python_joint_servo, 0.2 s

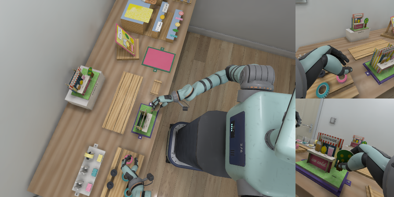R joints -7 32 -26 124 -4 -27 71, 407 -133 891, 50 55 -67, 83 -8 55, 0, tips 13 33 105, 17 45 106, 4 45 106. L joints 55 72 -65 114 74 -29 74, 477 143 964, -10 -64 -77, -99 15 0, 15, tips 13 -26 105, 18 -53 106, 3 -53 106. Torso joints 284. Base. Camera 415 85 1809, 4 -28 -96, -99 -15 0
right.servo_j([-0.118, 0.567, -0.456, 2.170, -0.061, -0.464, 1.243])
right.gripper.move(0.000)
right.move_thumb(0.013, 0.033, 0.105)
right.move_index(0.017, 0.045, 0.106)
right.move_middle(0.004, 0.045, 0.106)
left.servo_j([0.954, 1.252, -1.130, 1.989, 1.297, -0.508, 1.284])
left.gripper.move(0.015)
left.move_thumb(0.013, -0.026, 0.105)
left.move_index(0.018, -0.053, 0.106)
left.move_middle(0.003, -0.053, 0.106)
torso.move(0.284)
base.move(0.000, 0.000, 0.000)

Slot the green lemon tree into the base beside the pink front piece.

right.servo_j([-0.149, 0.533, -0.459, 2.140, -0.121, -0.387, 1.219])
right.move_thumb(0.013, 0.038, 0.103)
right.move_index(0.017, 0.041, 0.104)
right.move_middle(0.004, 0.043, 0.105)
left.servo_j([0.955, 1.251, -1.130, 1.987, 1.297, -0.509, 1.285])
left.gripper.move(0.014)
left.move_middle(0.003, -0.054, 0.105)
